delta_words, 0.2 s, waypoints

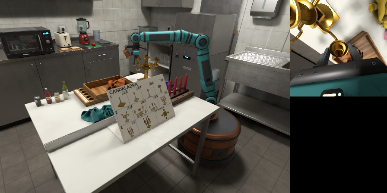R -75 461 1488, -1 100 0, 16 0 -99, 57. Base. Camera 663, 1 47 88, 100 -2 0

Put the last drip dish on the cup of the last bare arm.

R left 1 down 2 tipaway 0 open 21 B500500500
